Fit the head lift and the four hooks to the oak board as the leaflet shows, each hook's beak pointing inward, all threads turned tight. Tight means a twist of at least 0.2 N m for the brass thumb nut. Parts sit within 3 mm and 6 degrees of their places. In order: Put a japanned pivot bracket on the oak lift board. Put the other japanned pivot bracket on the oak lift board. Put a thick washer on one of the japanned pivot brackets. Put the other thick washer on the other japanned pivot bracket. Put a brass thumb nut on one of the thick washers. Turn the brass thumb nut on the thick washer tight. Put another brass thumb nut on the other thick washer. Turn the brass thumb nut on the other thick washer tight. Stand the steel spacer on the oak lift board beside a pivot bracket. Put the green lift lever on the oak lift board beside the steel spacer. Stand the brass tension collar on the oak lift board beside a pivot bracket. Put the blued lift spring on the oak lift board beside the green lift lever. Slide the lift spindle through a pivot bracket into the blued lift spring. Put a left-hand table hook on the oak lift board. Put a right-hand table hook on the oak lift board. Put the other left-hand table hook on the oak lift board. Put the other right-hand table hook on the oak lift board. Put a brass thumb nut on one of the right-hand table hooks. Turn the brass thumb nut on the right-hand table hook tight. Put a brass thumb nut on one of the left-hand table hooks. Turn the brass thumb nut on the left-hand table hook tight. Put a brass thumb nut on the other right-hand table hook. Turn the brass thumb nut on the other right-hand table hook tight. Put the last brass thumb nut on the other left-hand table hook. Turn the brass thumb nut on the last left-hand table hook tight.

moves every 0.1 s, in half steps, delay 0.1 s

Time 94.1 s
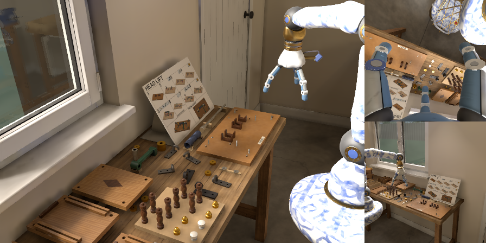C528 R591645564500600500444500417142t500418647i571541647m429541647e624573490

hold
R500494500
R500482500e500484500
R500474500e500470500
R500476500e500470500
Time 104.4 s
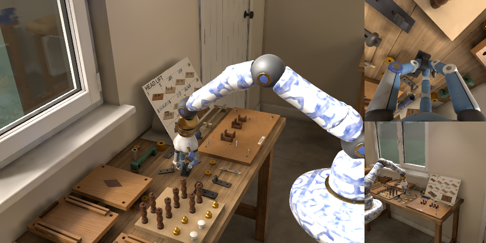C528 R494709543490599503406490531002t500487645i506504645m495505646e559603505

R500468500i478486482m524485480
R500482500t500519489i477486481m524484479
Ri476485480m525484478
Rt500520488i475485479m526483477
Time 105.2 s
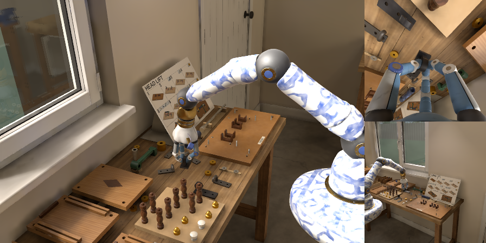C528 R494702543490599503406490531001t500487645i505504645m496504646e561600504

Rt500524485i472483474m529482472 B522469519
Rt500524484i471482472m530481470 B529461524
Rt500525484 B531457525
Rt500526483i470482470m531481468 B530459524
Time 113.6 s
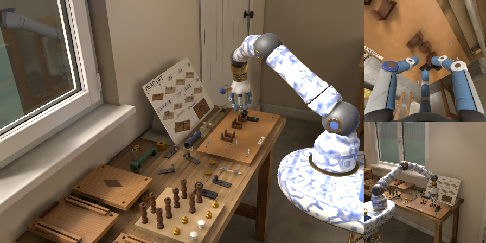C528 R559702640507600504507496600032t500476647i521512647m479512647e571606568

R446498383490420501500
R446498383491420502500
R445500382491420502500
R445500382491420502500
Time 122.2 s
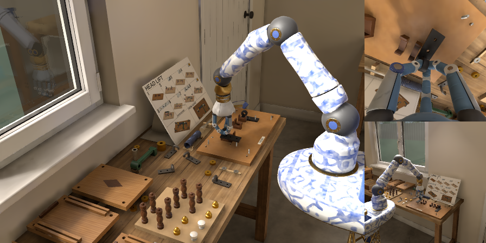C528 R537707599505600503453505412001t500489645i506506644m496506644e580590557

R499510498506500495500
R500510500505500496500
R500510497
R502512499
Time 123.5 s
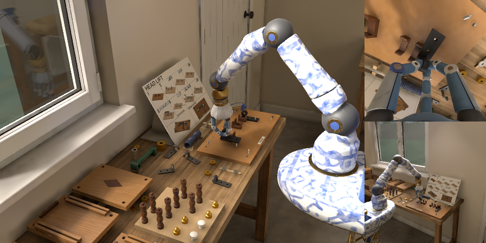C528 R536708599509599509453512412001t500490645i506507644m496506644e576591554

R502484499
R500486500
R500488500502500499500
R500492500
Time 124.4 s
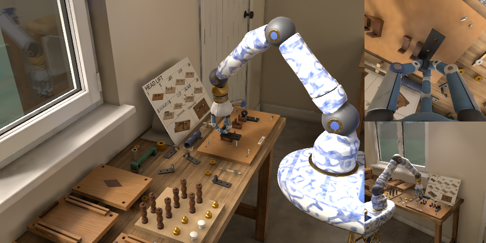C528 R536705599510599508453512412001t500490645i506507644m496506644e577589553

R505506506484500508500
R504506507482500510500
R504508507482500510500
R504508505488500507500
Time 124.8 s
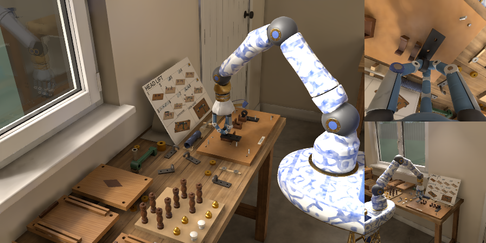C528 R537707600504600498453500412001t500490645i506507644m496506644e581591559

R503508503493500504500
R500510500494500502500
R500498500500500500500
R502496499500500500500t500527481
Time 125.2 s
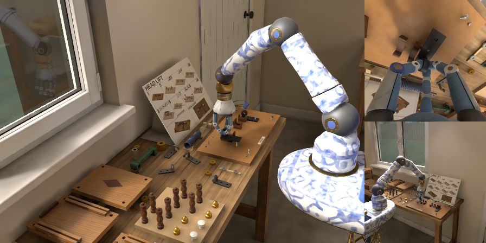C528 R537708600500600490453492412002t500490644i506507644m496506644e582592564

hold
hold
hold
hold
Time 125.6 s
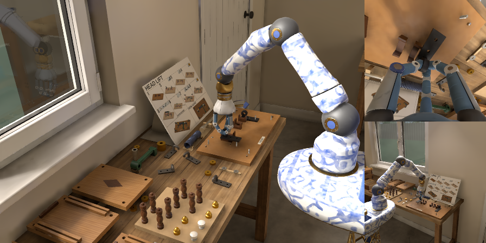C528 R537708600500600490453492412001t500490644i506507644m497506644e583592563

R501498502498500501500
R501496502
R501492502
R500490500
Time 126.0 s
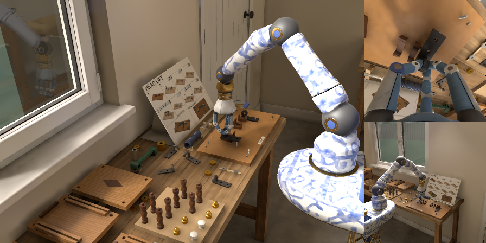C528 R537707600499599490453491412001t500490644i506507644m497506644e583592564

R500490500498498501500
R500490500
R500492500
R500494500
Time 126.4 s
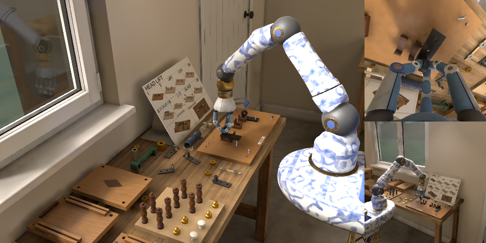C528 R537706600499599489454490412001t500490644i506507644m497506644e584591564

hold
R500498500
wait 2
R499500496506500498500
R498504494513500494500
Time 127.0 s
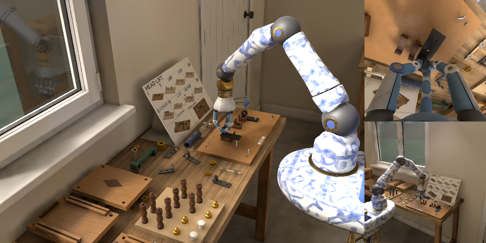C528 R537705600499599489454490412001t500490644i506507644m497506644e584591563

R496506493516500492500
R496508493518502490500
R496508493519502492500
R498508494515500496500
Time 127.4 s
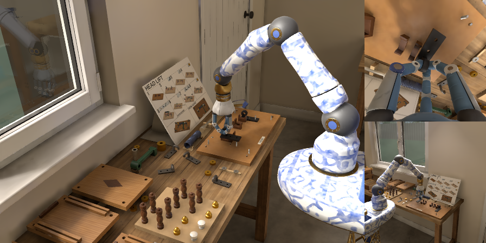C528 R537707599504600501453502412001t500490644i506507644m497506644e580590558

R499508496507500496500
R499508498505500496500
R499510498
R502510499
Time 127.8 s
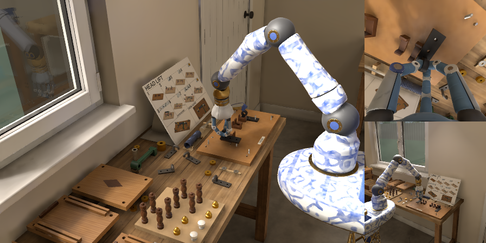C528 R536709599507599508454511412001t500490644i506507644m497506644e577590555

R502510499
R500510500
R500510500
R499510498
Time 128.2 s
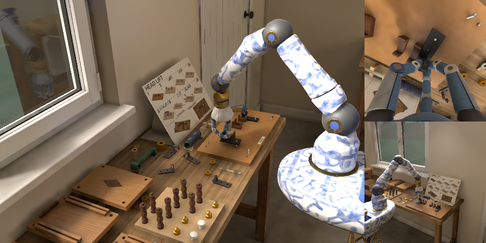C528 R537712599508599508454511412001t500490644i506507644m497506644e576592555

R499512498
R502512499
R500510500
R500508500
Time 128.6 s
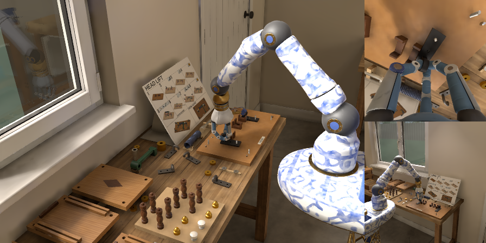C528 R537714599508599508454511412001t500490644i506507644m497506644e575593556

hold
R500498500
hold
hold
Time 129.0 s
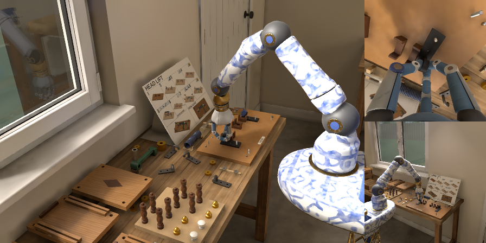C528 R537715599508599508454511412001t500490644i506507644m497506644e574593556

hold
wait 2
R499494498
R499488498
R499478498503500500500
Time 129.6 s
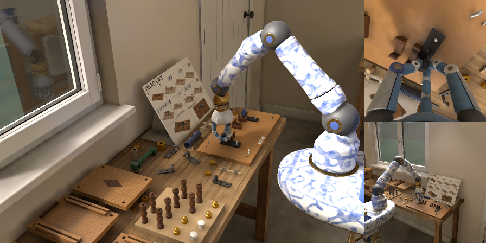C528 R537715599508599508454511412001t500490644i506507644m497506644e575593556

R499470498
R499466498
R494462502
R493468501
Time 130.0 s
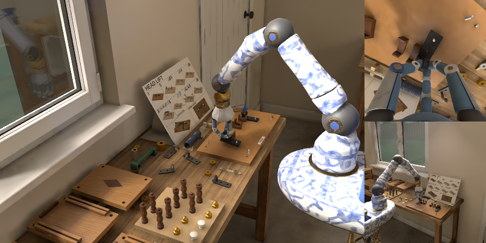C528 R537710598507599509454512412001t500489645i506506644m497506644e577590554

R494478502502500499500
R500492500
hold
hold
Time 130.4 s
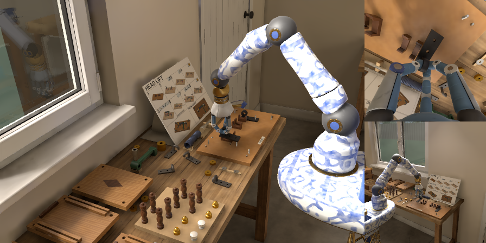C528 R536705598508599510454512412001t500490645i506507644m497506644e578588553

hold
hold
R501500502497502497500
R500504503496502495500
R500508503495502491500
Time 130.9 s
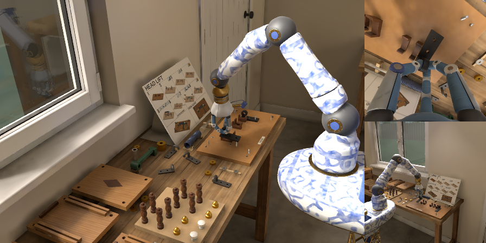C528 R536705598509599509453512412001t500490645i506507644m497506644e578589553

R500508503494502490500
R498508501495502491500
R500508500
R500510500497500497500
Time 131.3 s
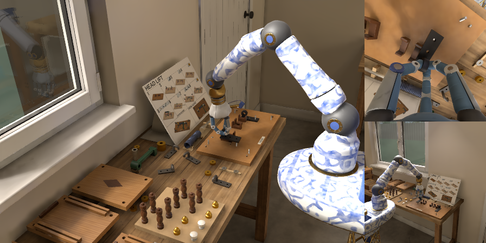C528 R536708599516599505453512413001t500490645i506507644m497506644e574593555

R501510502
R500510503
R500510500
R500510500
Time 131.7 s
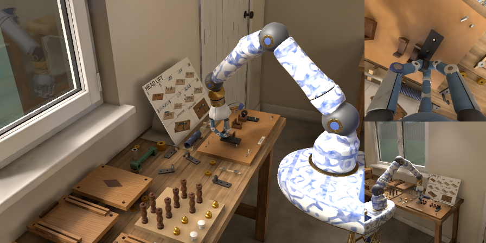C528 R536710599516599504453511413001t500490645i506507644m497506644e573594557

R500510500
R500510500
R502512499
R502512499
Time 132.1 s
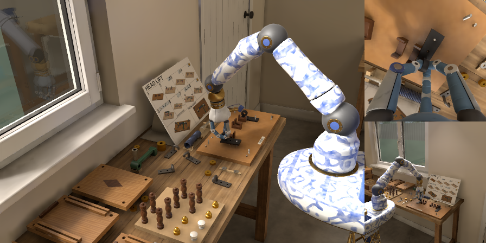C528 R536713599517599504453511412001t500490644i506507644m497506644e572596557

R502512499
R502512499
R502510499
R500498500500500500500
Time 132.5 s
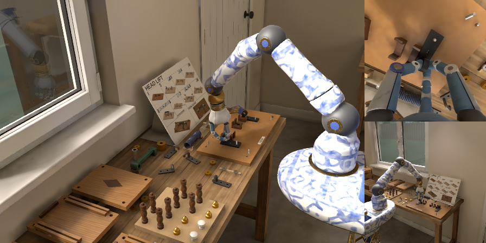C528 R537715599517599504453511412001t500490644i506507644m497506644e571597558

hold
hold
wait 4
R500496500
R500492500
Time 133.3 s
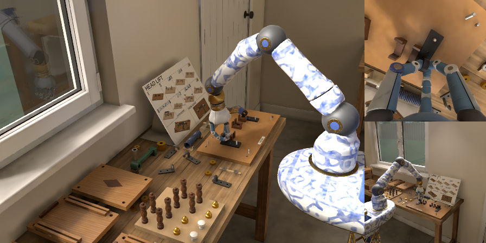C528 R536715599517599504453511412001t500490644i506507644m497506644e572597558

R500484500
R503478500
R503474500502500499500
R501470502
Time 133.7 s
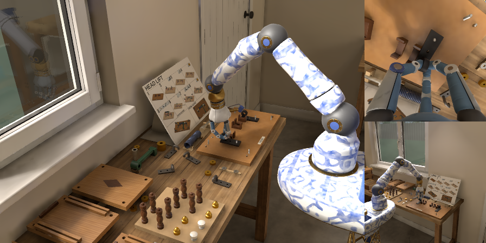C528 R537712599516599504453511412001t500490644i506507644m497506644e573595557

R501470502
R500476500
R500482500
R500488500
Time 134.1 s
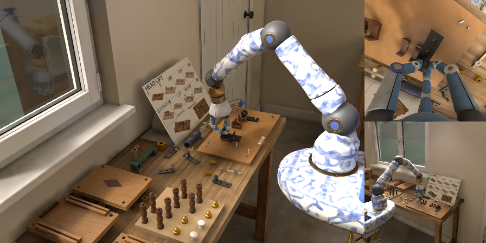C528 R537706599517598504453512413001t500490644i506507644m497506644e575593556

R500496500
hold
hold
hold
